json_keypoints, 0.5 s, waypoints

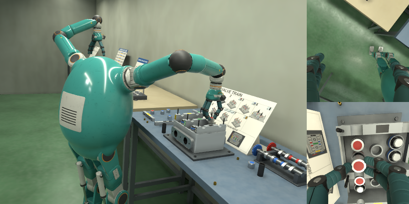R 219 -571 1026, -1 0 -100, -87 50 0, 23, tips 0 -20 145, 12 20 147, -12 19 146. L 337 429 1256, 0 0 -100, 0 -100 0, 126, tips 0 75 145, 12 -74 147, -12 -74 147. Base. Camera -1003 -1058 1400, 79 56 -24, 59 -81 7
{"right": {"points": [220.1, -570.5, 1146.4, 237.7, -581.5, 1026.3, 200.9, -560.2, 1026.5], "thumb": [0.0, -20.1, 145.0], "index": [11.5, 19.7, 146.5], "middle": [-11.5, 19.4, 145.9]}, "left": {"points": [336.7, 429.6, 1375.8, 337.1, 356.3, 1256.0, 337.0, 502.4, 1255.7], "thumb": [0.0, 75.1, 145.4], "index": [11.5, -74.1, 146.5], "middle": [-11.5, -74.1, 146.5]}, "base": [0.0, 0.0, 0.000]}

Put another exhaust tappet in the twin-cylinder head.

{"right": {"points": [221.2, -570.5, 1133.4, 232.3, -577.7, 1013.3, 208.3, -563.7, 1013.4], "thumb": [0.0, -15.0, 143.6], "index": [11.5, 14.9, 145.1], "middle": [-11.5, 16.0, 145.0]}}
